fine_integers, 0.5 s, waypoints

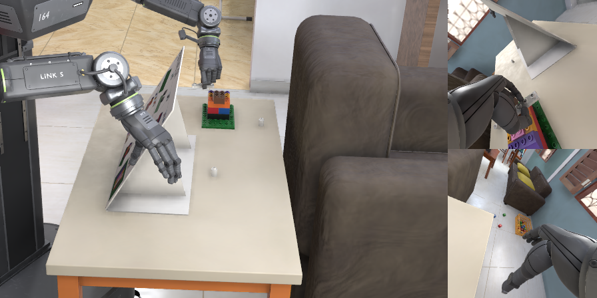R 520 -227 242, 0 0 -100, 100 0 0, 81, tips 13 -10 103, 18 89 104, 3 90 105, -11 90 102, -24 88 86. L 225 492 93, -1 -1 -100, -56 83 0, 5, tips 15 -27 90, 15 -51 92, 6 -38 52, -8 -36 47, -18 -35 43. Base. Camera 1198 -1279 923, -40 80 -45, 88 47 5
52027,-22668,24185,-22202,-22209,24,8060,1254,-1035,10329,1775,8899,10427,331,8962,10528,-1055,8990,10218,-2366,8784,8576,22499,49168,9326,9249,-29912,120,506,1457,-2653,9019,1498,-5075,9156,570,-3762,5246,-836,-3556,4717,-1809,-3493,4277,0,0,0

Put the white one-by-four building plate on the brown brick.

52010,-22684,24163,-22202,-22209,5,8060,1252,-1034,10329,1776,8898,10428,330,8961,10529,-1056,8989,10218,-2367,8784,8577,27113,50836,9646,7839,-30315,24,0,1540,-3044,8891,1553,-4569,8926,570,-3764,5238,-844,-3573,4693,-1750,-3415,4335,6,1,0
